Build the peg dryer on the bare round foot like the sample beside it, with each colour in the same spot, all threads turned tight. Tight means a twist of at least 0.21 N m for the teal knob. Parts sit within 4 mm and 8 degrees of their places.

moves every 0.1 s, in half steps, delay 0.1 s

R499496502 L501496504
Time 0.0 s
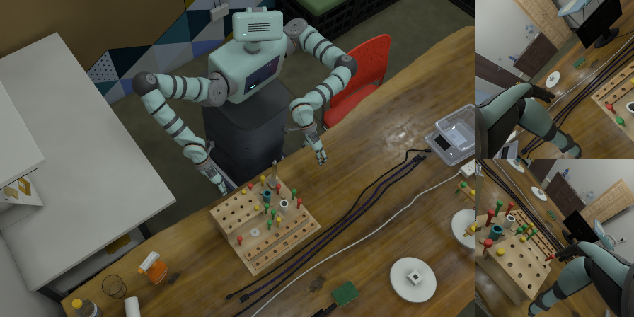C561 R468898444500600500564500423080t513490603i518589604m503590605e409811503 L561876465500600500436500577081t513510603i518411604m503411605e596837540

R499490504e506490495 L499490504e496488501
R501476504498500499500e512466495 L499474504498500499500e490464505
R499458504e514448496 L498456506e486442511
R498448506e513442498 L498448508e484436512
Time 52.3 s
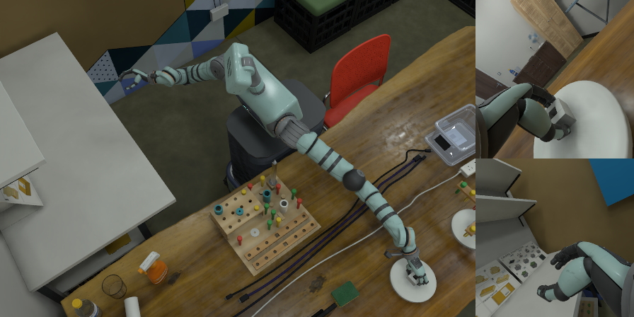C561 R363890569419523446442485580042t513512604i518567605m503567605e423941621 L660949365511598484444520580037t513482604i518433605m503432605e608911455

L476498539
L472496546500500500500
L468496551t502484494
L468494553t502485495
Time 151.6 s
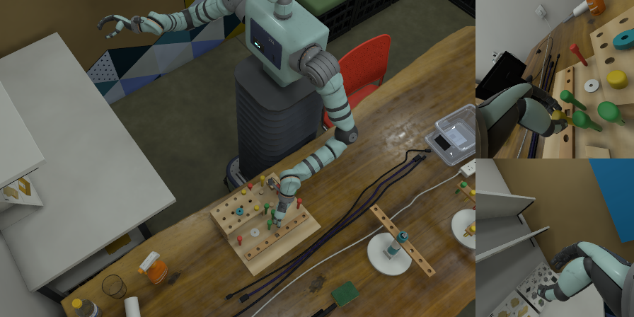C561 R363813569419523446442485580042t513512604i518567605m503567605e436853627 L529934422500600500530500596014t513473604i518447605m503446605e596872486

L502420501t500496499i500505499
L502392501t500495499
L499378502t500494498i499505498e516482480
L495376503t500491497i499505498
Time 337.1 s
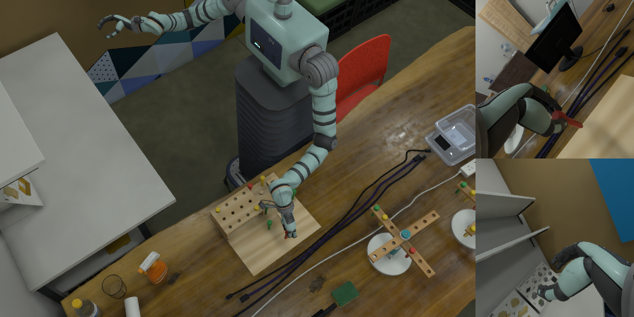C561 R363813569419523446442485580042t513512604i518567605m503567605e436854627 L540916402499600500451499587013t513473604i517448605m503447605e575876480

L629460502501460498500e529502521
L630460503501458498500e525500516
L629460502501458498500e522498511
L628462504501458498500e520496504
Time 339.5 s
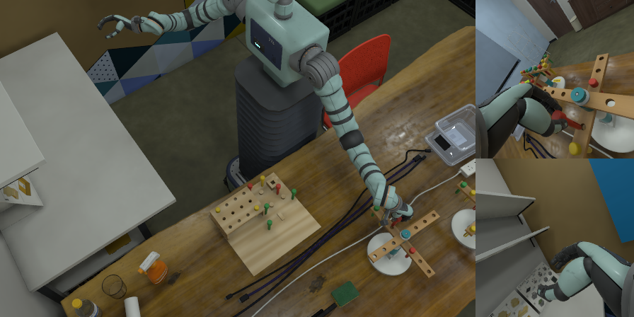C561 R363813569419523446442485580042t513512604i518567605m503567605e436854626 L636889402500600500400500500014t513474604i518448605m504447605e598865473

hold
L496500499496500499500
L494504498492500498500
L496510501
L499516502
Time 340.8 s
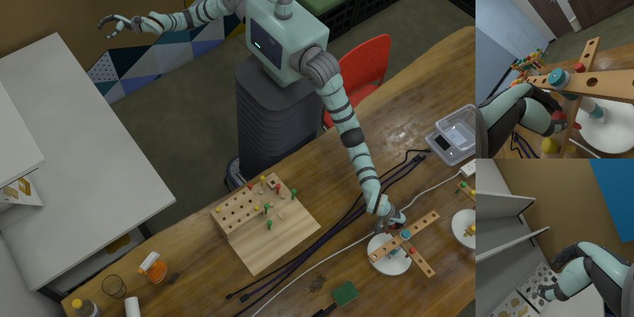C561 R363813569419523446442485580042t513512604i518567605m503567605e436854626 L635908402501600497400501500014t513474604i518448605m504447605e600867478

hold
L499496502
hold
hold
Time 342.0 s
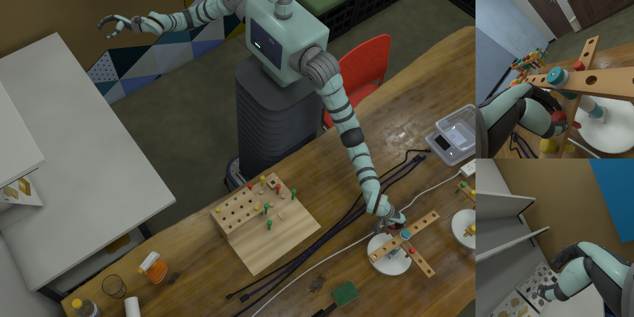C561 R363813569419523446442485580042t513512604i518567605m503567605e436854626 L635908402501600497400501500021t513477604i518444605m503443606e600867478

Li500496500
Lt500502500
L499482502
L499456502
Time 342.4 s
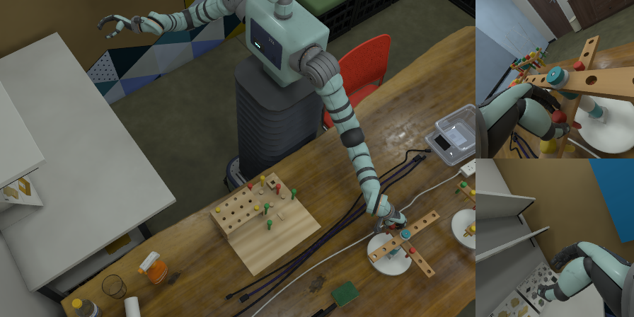C561 R363813569419523446442485580042t513512604i518567605m503567605e436854626 L635908402501600497400501500030t513481604i518440605m503439605e600867478

L483446508501506498500
L452454515501518498500
L422476523500530500500
L398502529500540500500e484532556
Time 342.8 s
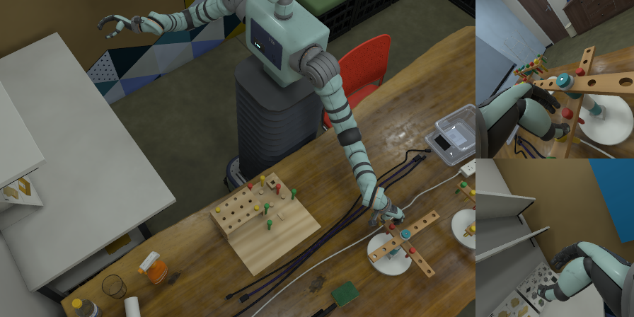C561 R363813569419523446442485580042t513512604i518567605m503567605e436854626 L628899404501600497400502509030t513482604i518440605m503439605e597869480

L385518531502546501500e486528561
L378522531502548501500e486524556
L378524531502546501500e489518551
L380524532503546503500
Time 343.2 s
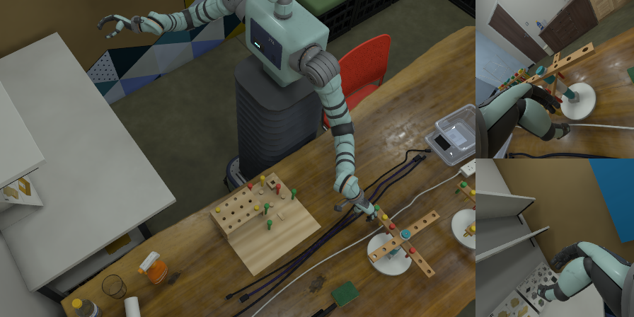C561 R363813569419523446442485580042t513512604i518567605m503567605e436854626 L603902411502600497409503542030t513482604i518440605m503439605e594876493

L379524529503548503500
L379524529501548502500
L378522531501548502500e500504521
L380522532501548502500e503500511
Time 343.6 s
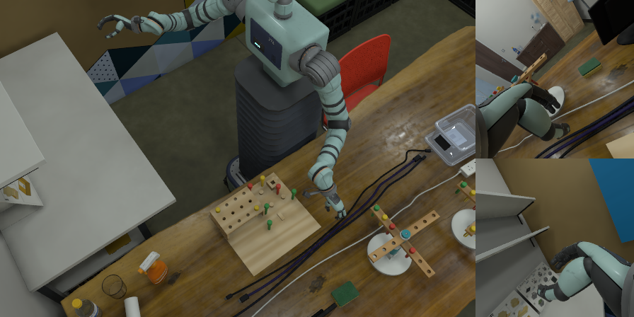C561 R363813569419523446442485580042t513512604i518567605m503567605e436854626 L577908417500600498429502571030t513482604i518440605m503439605e592878501

L380524532501548502500e499502504
L378524531502548501500e493502496
L378524531502548501500e487502486
L378522531501548502500e485502481
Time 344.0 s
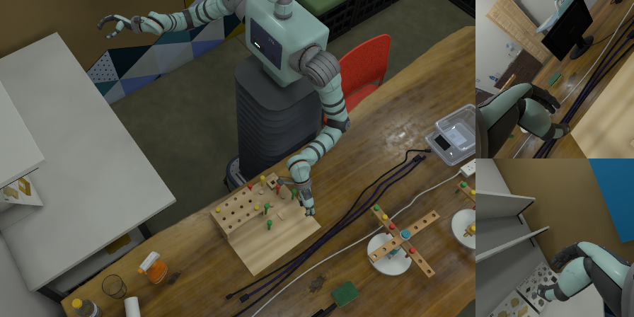C561 R363813569419523446442485580042t513512604i518567605m503567605e436854626 L551913424500600498459502591030t513482604i518440605m503439605e591879502

L380524532501546502500e481502474
L380524532502548501500
L383522530502548501500
L385522529502546501500
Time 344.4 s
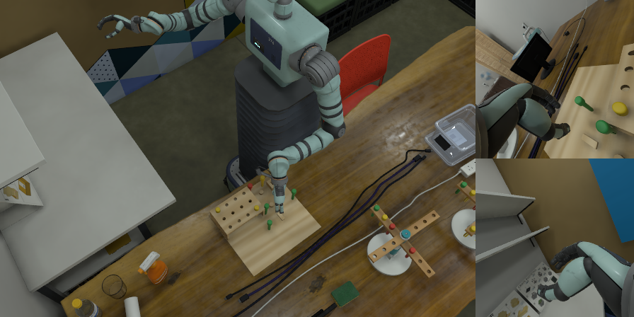C561 R363813569419523446442485580042t513512604i518567605m503567605e436854626 L525918431500600499493501600030t513482604i518440605m503439605e586879497

L408522523502538501500
L441524516501524502500e483496474
L471520508501512502500
L493508504
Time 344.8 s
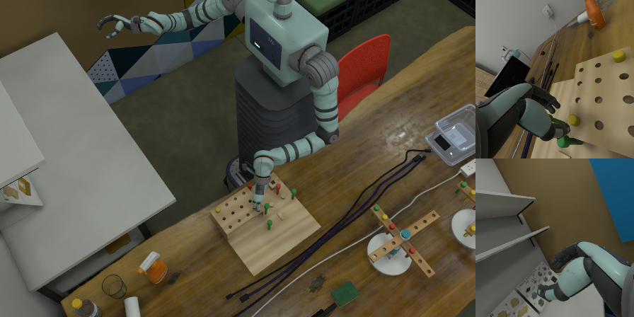C561 R362813569419523446442485580042t513512604i518567605m503567605e436854626 L507923436501600500515500599030t513482604i518440605m503439605e580879491

hold
hold
hold
L500498500
hold
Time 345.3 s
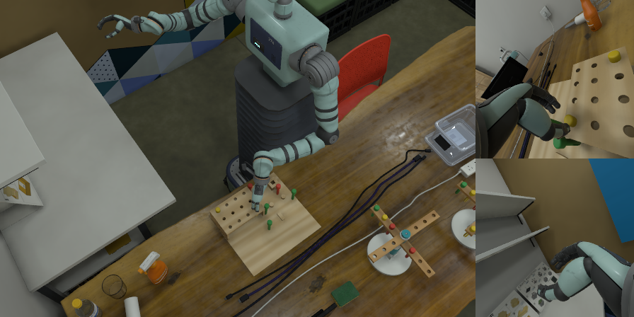C561 R363813569419523446442485580042t513512604i518567605m503567605e436854627 L507924436500600500516500599030t513482604i518440605m503439605e579879490

hold
hold
L503516497
L504534495
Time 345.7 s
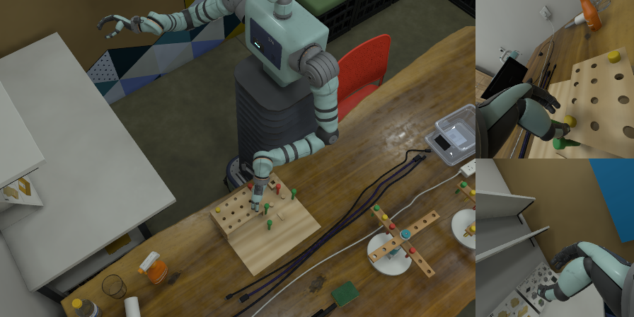C561 R362813569419523446442485580042t513512604i518567605m503567605e436854626 L507925436500600500516500599030t513482604i518440605m503439605e579879490

L503538497
L502534501
L502518501
hold
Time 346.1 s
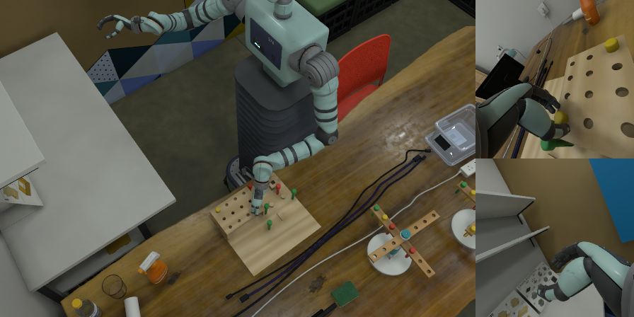C561 R362813569419523446442485580042t513512604i518567605m503567605e436854626 L507933435500600500516500599030t513482604i518440605m503439605e578879489

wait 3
L504498501
hold
L504496501
hold
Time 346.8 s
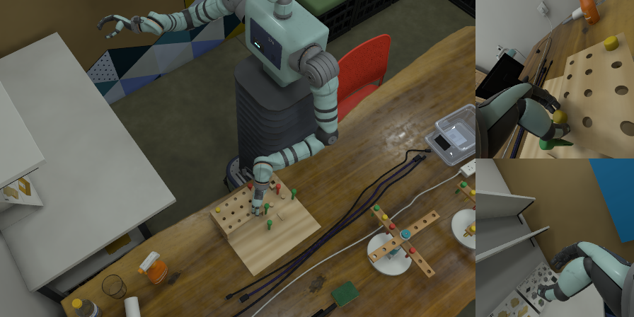C561 R362813569419523446442485580042t513512604i518567605m503567605e436854626 L507933435500600500516500599030t513482604i518440605m503439605e579879489

hold
hold
Lt500495500i500504500m500506499
Lt500490501i500510501m500511500
Lt500497500i500501500m500501500
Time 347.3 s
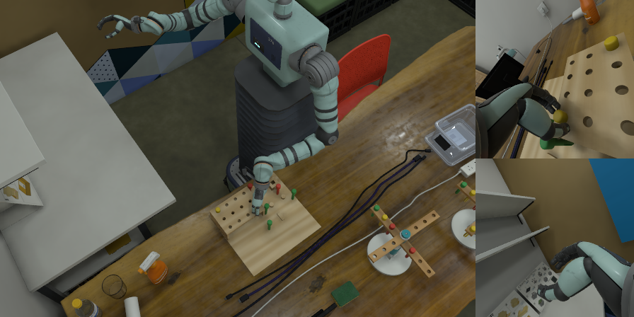C561 R362813569419523446442485580042t513512604i518567605m503567605e436854626 L507933435500600500516500599026t513480604i518441605m503441605e579879489

Lt500493499i499504499m500502500
Lt500498500i500504500m500504500
Lt500499500i500502500m500502500
Lt500496499i500504499m500502499
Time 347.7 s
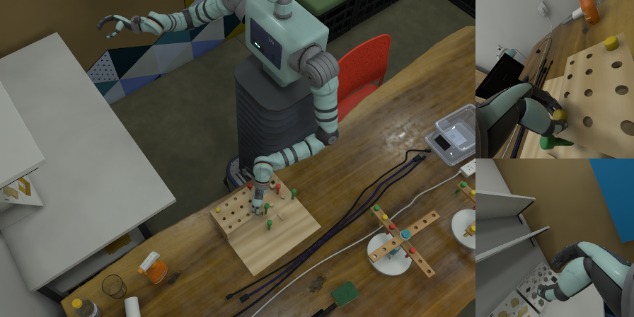C561 R362813569419523446442485580042t513512604i518567605m503567605e436854626 L507933435500600500516500599016t513475605i518446606m503447606e579879489

Lt501491497i499505498
L502482501t501490497i499506498m500502499
L502454501t501490497i500507498m500503499e507498498
L502432501
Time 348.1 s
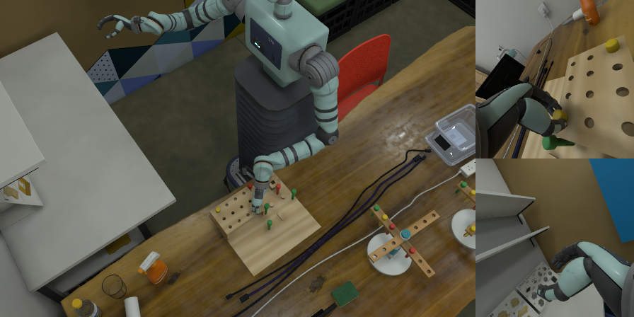C561 R362813569419523446442485580042t513512604i518567605m503567605e436854626 L507930435500600500517500599014t513473604i517446605m503447605e579879490

L502422501
L502426501
L502436501
L517446490
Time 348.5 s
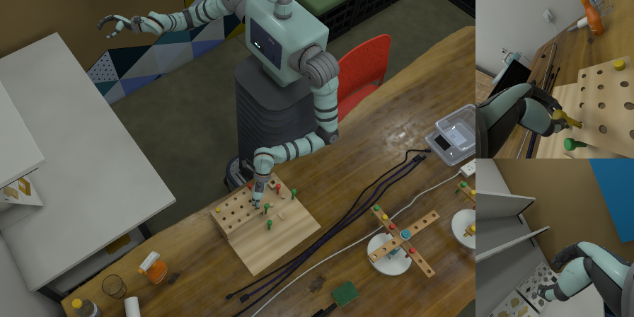C561 R363813569419523446442485580042t513512604i518567605m503567605e436854626 L507915435500600500517500599014t513473604i518447605m503447605e579879490

L548452472500498500500e529492488
L577458458500496500500e551484482
L597464445500494500500e563476483
L608464438500494500500e570468483
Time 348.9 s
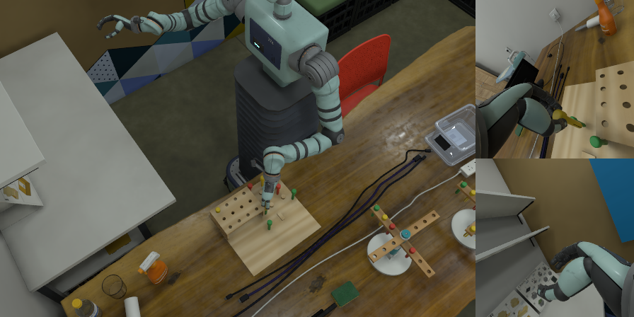C561 R362813569419523446442485580042t513512604i518567605m503567605e436854626 L519905428500600500515500599013t513473604i519447605m503447605e584878488

L610464436500494500500e570464483
L608466438498494499500e567462484
L607464440498494499500
L607464440500494500500
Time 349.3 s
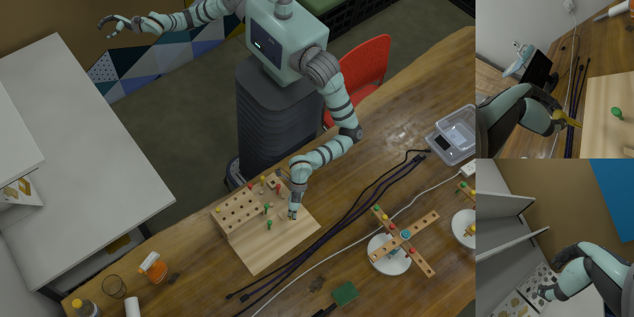C561 R363813569419523446442485580042t513512604i518567605m503567605e436854626 L546897412499600500510500600013t513473604i519447605m503447605e603868484

L608464438501494498500
L608464438499494498500
L608464438498494499500
L610464438498494499500
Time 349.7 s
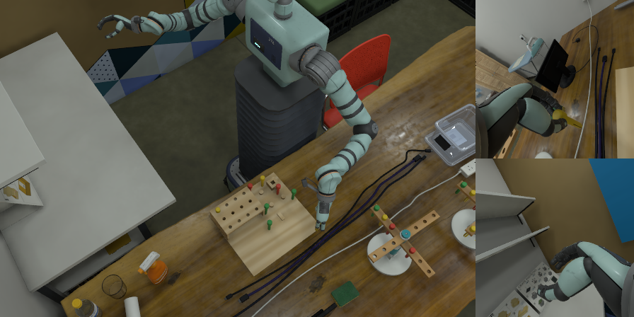C561 R363813569419523446442485580042t513512604i518567605m503567605e436854626 L566891400500600501506499600013t513473604i519447605m503447605e611860481

L609464440500494500500
L607464440500494500500
L605462439499494498500
L605464441499494498500
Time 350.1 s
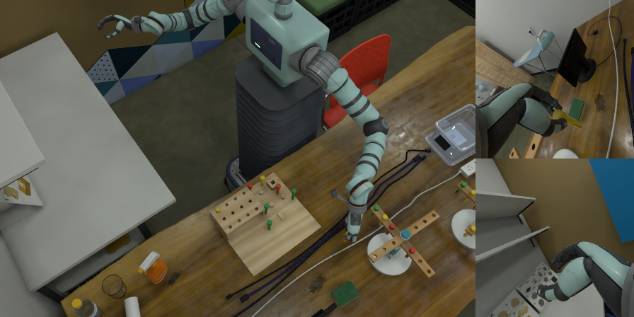C561 R363813569419522446442485580042t513512604i518567605m503567605e436854626 L590883385499600501502499600013t513473604i519447605m503447605e618851477

L602466442499492498500
L585476452
L555492468498496499500t502491498i499508498
L529500486
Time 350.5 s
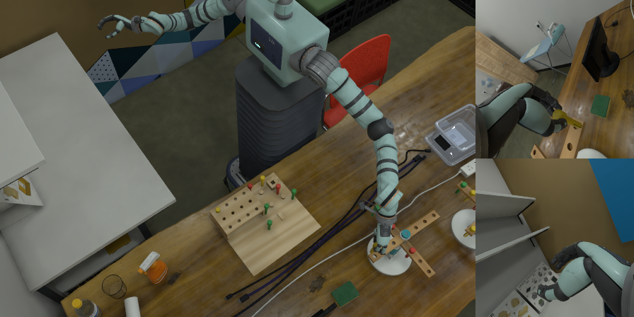C561 R363813569419523446442485580042t513512604i518567605m503567605e436854626 L610878373499600501498499600013t513473604i518447605m503447605e619842470

L509500496
hold
hold
hold
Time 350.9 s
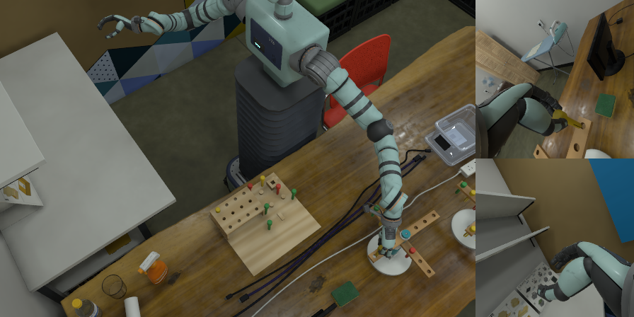C561 R363813569419523446442485580042t513512604i518567605m503567605e436854626 L612878372499600500497500600013t514473604i518447605m503447605e618842468

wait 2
L499498504
hold
L499496504
hold
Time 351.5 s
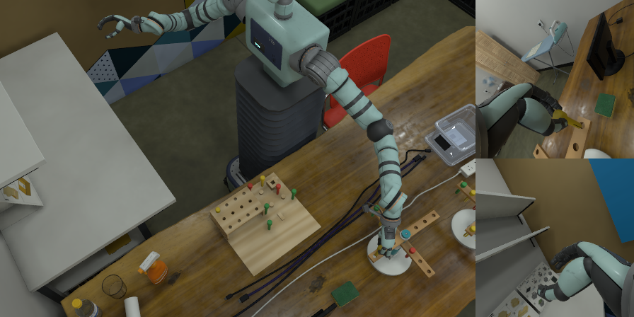C561 R363813569419523446442485580042t513512604i518567605m503567605e436854626 L612879372500600500497500600013t514473604i518447605m503447605e618842468

hold
L500500500499500502500
L501506498498500506500
L500512500
L499516502
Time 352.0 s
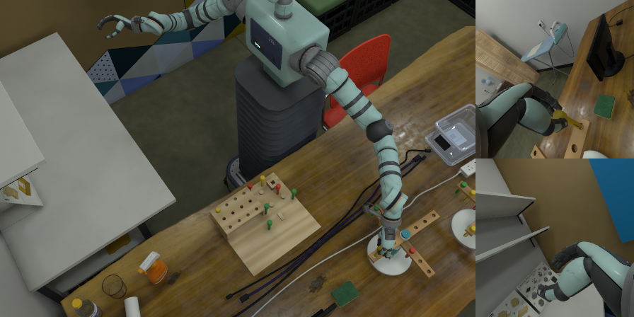C561 R363813569419523446442485580042t513512604i518567605m503567605e436854626 L612880372497600500497500600013t514473604i518447605m503447605e617842468

L501528502
L501542502
L499554502t500491497i499508497m501502500
L499558502
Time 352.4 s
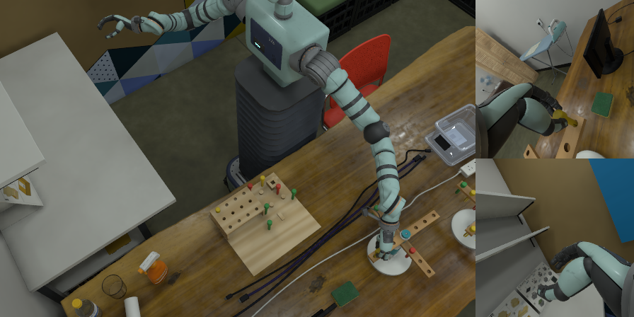C561 R363813569419523446442485580042t513512604i518567605m503567605e436854626 L612888372497600500497500600013t514473604i518447605m503447605e616845468

L499544502
L499526502500500500500
L499510502
hold
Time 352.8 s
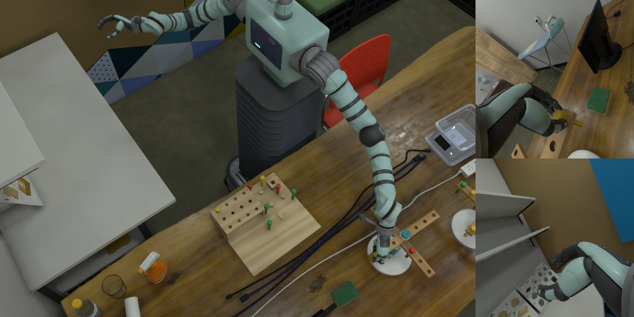C561 R363813569419523446442485580042t513512604i518567605m503567605e436854626 L612898372497600500497500600014t513474604i518447605m504447605e613849468

hold
hold
L499498502
Lt501495499i500504499m500501500
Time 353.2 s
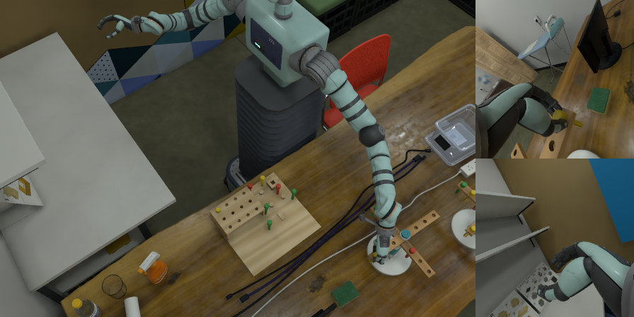C561 R363813569419523446442485580042t513512604i518567605m503567605e436854626 L612898372497600500497500600014t513474604i518448605m504447605e612849468

Lt499500500i500501500m500501500
Lt500501500i500499500m500499500
L501496502t500502500i500498500m500498500
Lt500502500i500498500m500497500
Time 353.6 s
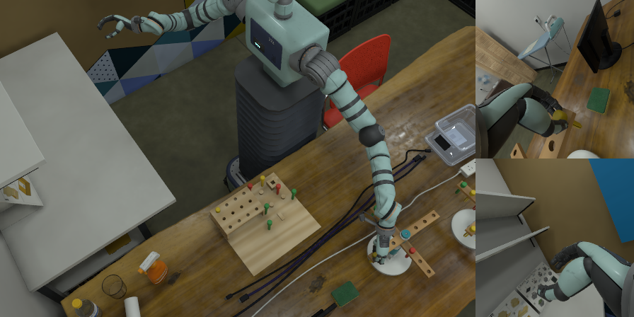C561 R363813569419523446442485580042t513512604i518567605m503567605e436854626 L612898372497600500497500600016t512475604i518446605m504447606e612849468

Lt500503500i500497500m500497500
Lt500506500i500494500m500493500
hold
Lm500496500
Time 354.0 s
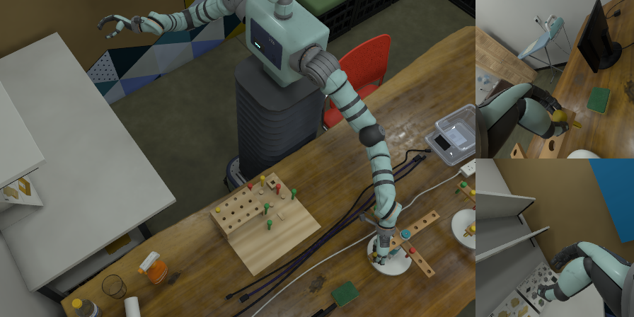C561 R363813569419523446442485580042t513512604i518567605m503567605e436854626 L612898372497600500497500600025t512479604i518442605m504441606e612849468

hold
hold
hold
L499480502
L501450502
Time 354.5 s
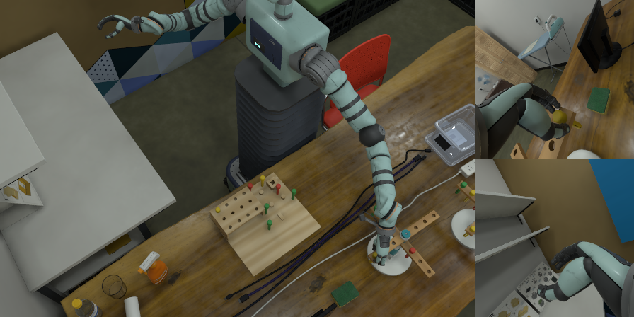C561 R363813569419523446442485580042t513512604i518567605m503567605e436854626 L612896372497600500497500600030t512482604i518439605m504439606e613849468

L487444517500508500500
L462462543500520500500
L439488566500532500500
L420512583500542500500e518530561
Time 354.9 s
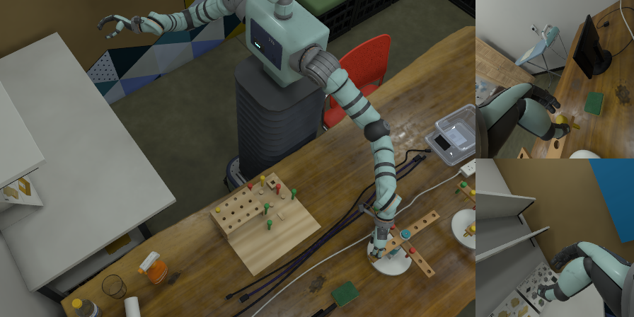C561 R363813569419523446442485580042t513512604i518567605m503567605e436854626 L606889378497600500507501600030t512482604i518439605m504439606e617847472

L411526591500548500500
L408532594500548500500
L408534594502548501500
L409534592502548501500e501522548
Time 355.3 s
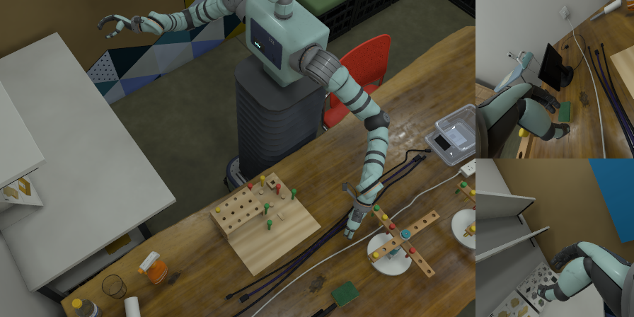C561 R363813569419523446442485580042t513512604i518567605m503567605e436854626 L588895397499600500541501591030t512482604i518439605m504439606e621853486

L409534592501548502500e496522543
L409532592501548502500e496518536
L410532593502548501500e494518529
L409534592502548501500e491518524
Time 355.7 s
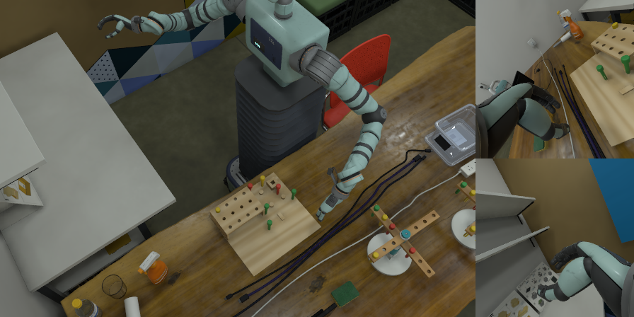C561 R363813569419523446442485580042t513512604i518567605m503567605e436853626 L568903417499600500570500571030t512482604i518439605m504439606e621858495

L409534592502548501500e488518519
L408532594499548502500e483520516
L409532592499550502500e478522510
L409534592502548501500e474524503
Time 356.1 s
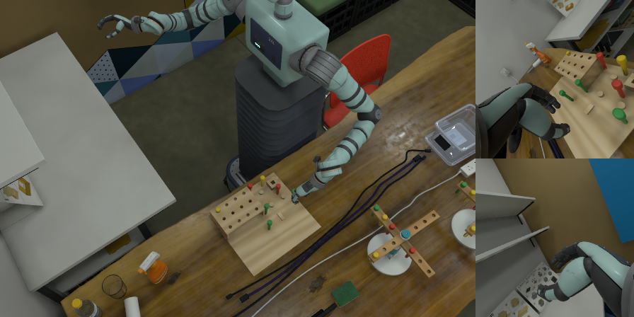C561 R363813569419523446442485580042t513512604i518567605m503567605e436854626 L549910437500600500591500542030t512482604i518439605m504439606e618862500

L409534592502548501500e470524497
L409532592499548502500e464528496
L409532592500548500500e459530492
L411532591500546500500e451532488
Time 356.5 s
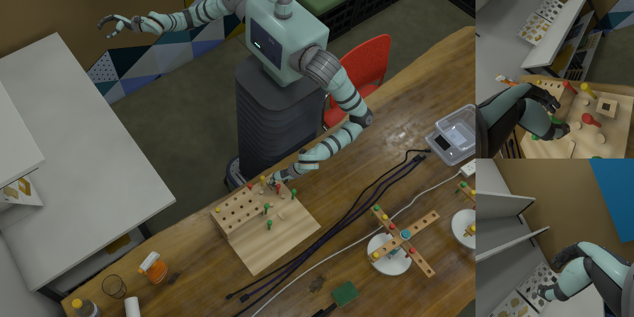C561 R363813569419523446442485580042t513512604i518567605m503567605e436854626 L529918457500600500600500508030t512482604i518439605m504439606e611867501

L429530573500538500500e455526491
L455530547502526501500e466518496
L476522524501514502500
L491508510
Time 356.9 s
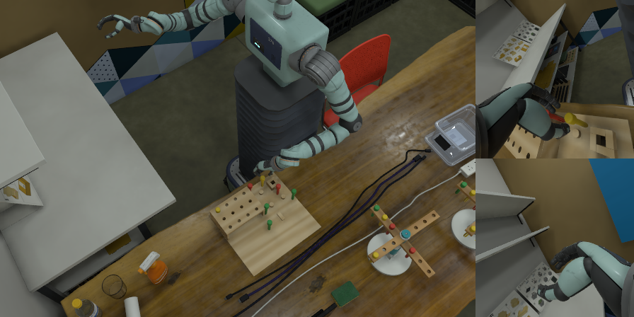C561 R362813569419523446442485580042t513512604i518567605m503567605e436853626 L516925471500600500599500484030t512482604i518439605m504439606e602873500

hold
L502498501
hold
hold
hold
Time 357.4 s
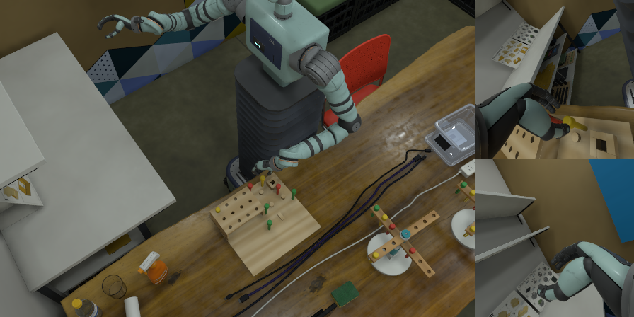C561 R363813569419523446442485580042t513512604i518567605m503567605e436854626 L515926472500600500599500483030t512482604i518439605m504439606e601874500

L502498499
hold
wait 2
L498516499
L494534498
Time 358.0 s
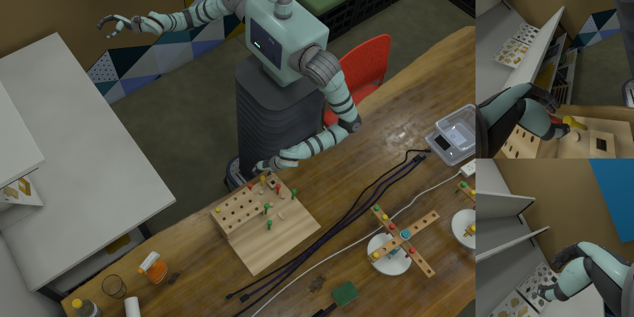C561 R363813569419523446442485580042t513512604i518567605m503567605e436854626 L516926471500600500599500483030t512482604i518439605m504439606e601874500

L497538497
L501532498
L502518501
hold
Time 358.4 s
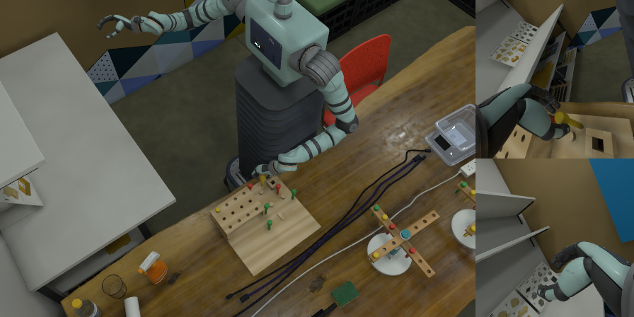C561 R363813569419523446442485580042t513512604i518567605m503567605e436854626 L515934471500600500599500483030t512482604i518439605m504439606e599875500

hold
hold
Lt500494500i499505500m500506500
Lt500490500i499511500m500511500
Lt501496499i500502499m500502499
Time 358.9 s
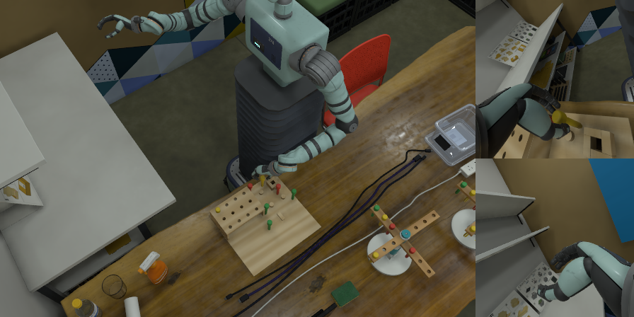C561 R363813569419523446442485580042t513512604i518567605m503567605e436854626 L515934471500600500599500483029t512481604i518440605m504440606e599875500

Lt500499500i500501500m500502499
Li500501500m500502500
Lt500497500i500505500m500504500
Lt501492498i500507498m500505499
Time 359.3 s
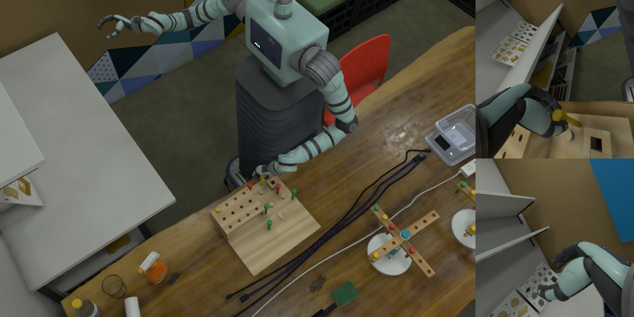C561 R363813569419523446442485580042t513512604i518567605m503567605e436854626 L515934471500600500599500483019t513477604i518445605m504445605e599875500

Lt500499500i500504500m500503500
Lt500497500i500501500m500501500
Lt500493498i500504499m500502499
Lt501488497i500506498m500503498
